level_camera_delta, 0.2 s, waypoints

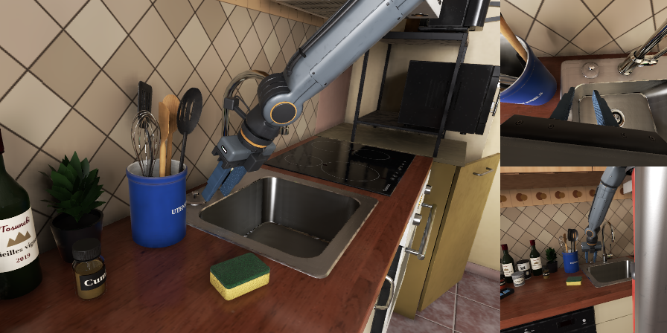R -59 306 700, -43 84 33, 69 6 72, 44. Camera 527, 2 32 95, 100 -6 0

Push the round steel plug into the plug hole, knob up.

R470500544502497496500
